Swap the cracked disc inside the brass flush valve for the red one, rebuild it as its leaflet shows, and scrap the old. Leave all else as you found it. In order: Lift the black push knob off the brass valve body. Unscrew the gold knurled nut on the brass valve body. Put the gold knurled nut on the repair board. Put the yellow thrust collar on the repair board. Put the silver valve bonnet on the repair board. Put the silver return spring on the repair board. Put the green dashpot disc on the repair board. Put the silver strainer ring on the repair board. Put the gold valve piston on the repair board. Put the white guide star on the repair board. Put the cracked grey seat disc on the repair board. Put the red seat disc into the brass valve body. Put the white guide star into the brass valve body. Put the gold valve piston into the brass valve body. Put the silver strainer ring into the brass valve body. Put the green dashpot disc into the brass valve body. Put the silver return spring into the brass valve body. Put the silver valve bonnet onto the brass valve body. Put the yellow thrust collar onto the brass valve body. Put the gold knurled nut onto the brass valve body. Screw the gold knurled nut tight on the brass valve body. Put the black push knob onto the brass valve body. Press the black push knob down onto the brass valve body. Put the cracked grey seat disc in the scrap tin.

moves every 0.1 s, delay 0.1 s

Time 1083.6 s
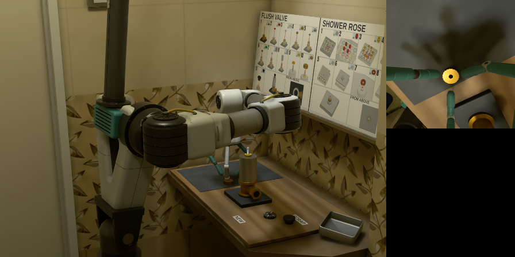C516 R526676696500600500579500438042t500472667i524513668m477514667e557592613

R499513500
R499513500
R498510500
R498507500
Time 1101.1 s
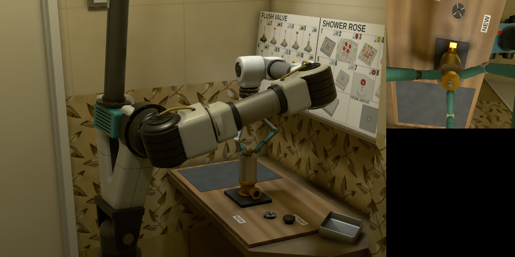C516 R540643664500600500401500489036t500476667i521512668m479512667e570567581

R499499500500427500500
R499499500500427500500
R498499501500427500500
R499499501500427500500e502507499
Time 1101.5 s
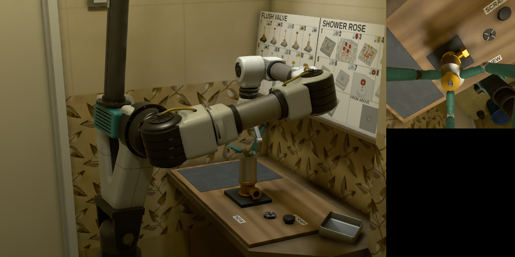C516 R540643664500600500441500419036t500476667i521512668m479512667e571571581

R499499501500427500500
R499499500500427500500
R498499500500427500500
R498499500500427500500
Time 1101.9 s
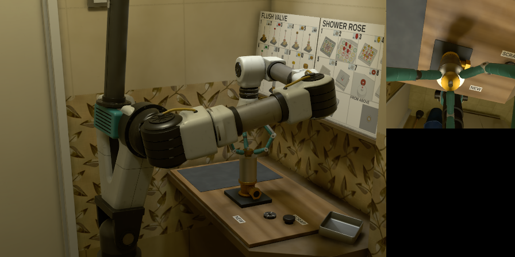C516 R540643664500600500521500402036t500476667i521512668m479512667e571574581

R498499500501427500500
R499499500501427500500
R499499500500427500500
R499499500500427500500e501506500
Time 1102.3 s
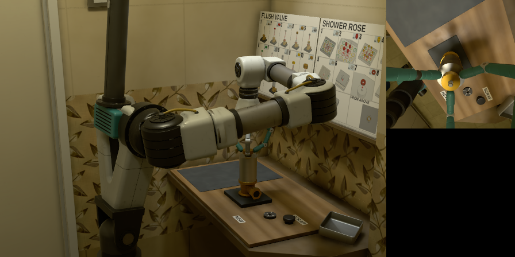C516 R540643664500600500586500450036t500476667i521512668m479512667e572577581

R498499501500427500500
R498499501500427500500
R499499500500427500500
R499499500500427500500
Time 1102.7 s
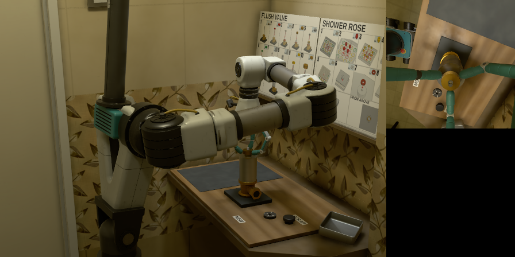C516 R540643664500600500595500531036t500476667i521512668m479512667e572579582

R499499500500427500500
R498499500500427500500
R498500500500430500500e501503498
R499499500500450500500
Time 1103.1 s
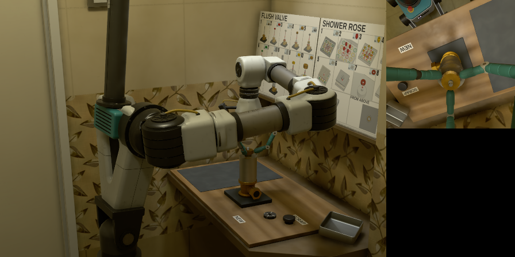C516 R540643664500600500541500591036t500476667i521512668m479512667e572581582

R499499501500472500500
hold
Rt500502500i497499500m502499500
Rt500505500i495498500m504498500
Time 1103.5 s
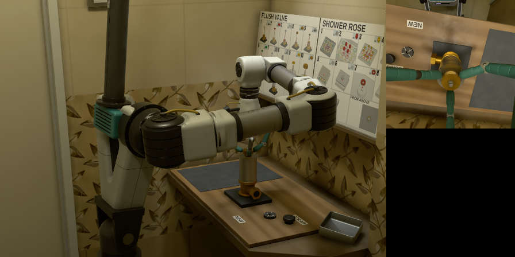C516 R540643664499600500498500600036t500476667i521512668m479512667e572581582

Ri496497500
Rt500501500i496497500m504498500
Rt500499500i500499500m504498501
Rt500503499i497498498m502499499
Rt500506497i494497496m504498497
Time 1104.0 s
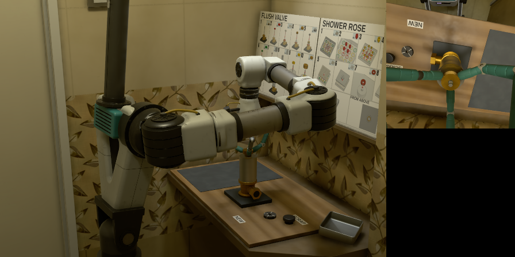C516 R540643664499600500498500600028t500478668i518510668m483509668e572581582

Rt500508496i492496495m506497495
R498499500500504499500t500506497i494496497m505497497
R498498500500523499500t500505498
R498498500500546499500
R498498500500563500500
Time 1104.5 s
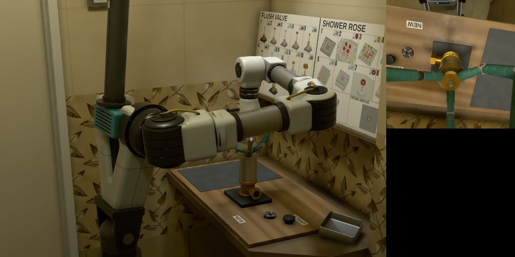C516 R540643664500600500505500600026t500480667i517510667m484510667e572581582

R498499500500570500500
R498499500500572500500
R498499501500573500500i493496497m505496497
R499498501500573500500t500506497i492496496m506496496
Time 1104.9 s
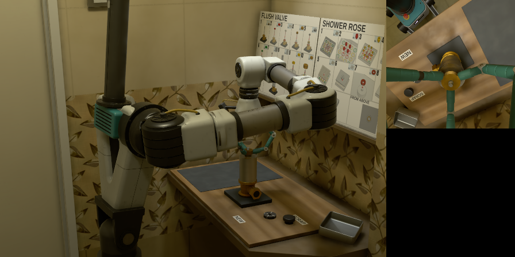C516 R540643664500600500571500570026t500481667i517510667m484510667e572580582

R499498501500573500500t500507497i491495496m507495496e500493497
R499499501500573499500
R499499501500573499500i492495496m508496496
R499499501500573500500
